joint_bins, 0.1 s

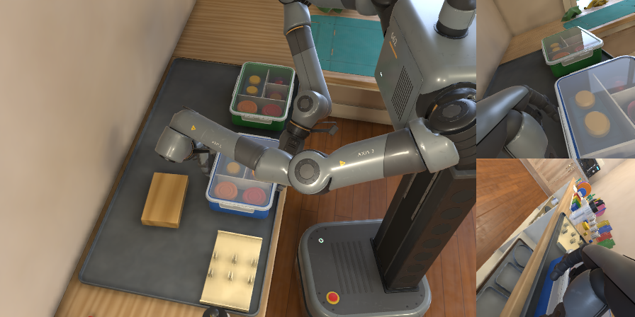R joints 59 55 -109 129 -6 -46 59, 371 2 59, 28 -7 -96, 39 92 5, 34, tips 19 12 124, 27 80 125, 6 44 75, -13 40 67. L joints 60 8 -48 47 87 -80 -55, 564 -56 64, -28 8 -96, 12 99 4, 33, tips 15 -13 123, 27 -80 125, 6 -44 74, -13 -40 66. Torso joints 712. Camera 549 785 1126, -5 -63 -78, -100 7 0

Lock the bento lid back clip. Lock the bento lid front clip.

127 128 128 129 127 127 128 87 127 126 128 128 130 128 128 128 128 128 128 128 129 127 128 126 128 128 127 100 128 130 128 128 125 127 128 128 128 128 128 128 128
